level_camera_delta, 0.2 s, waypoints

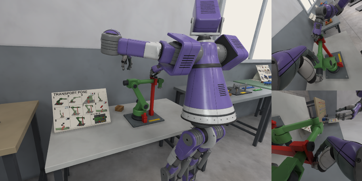R 157 227 1246, -30 70 65, -91 0 -43, 10, tips 15 28 124, 17 62 125, 6 45 63, -11 43 56. L -65 141 1041, -2 100 -2, -64 -3 -77, 38, tips 15 -20 124, 24 -73 125, 6 -73 125, -10 -40 66. Base. Camera 614, 1 29 96, 100 -4 0

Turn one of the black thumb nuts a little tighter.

R499501501500486500490t499499500i499501500m500500500r500500500 L500500500500500500499t500500500i500501500r500500500 B500500500
